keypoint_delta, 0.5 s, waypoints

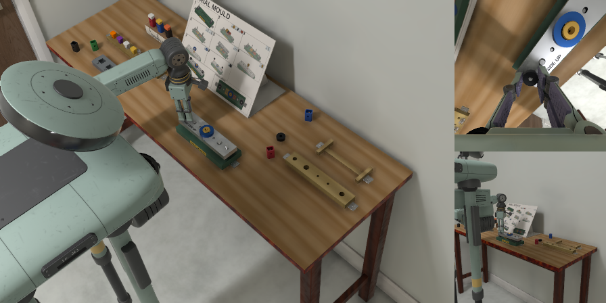R -255 1359 1326, 0 100 0, -20 0 -98, 27. Base. Camera 1437, -7 76 64, 100 9 0

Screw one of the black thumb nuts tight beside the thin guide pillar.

R500499500503501509494501490 B500500500
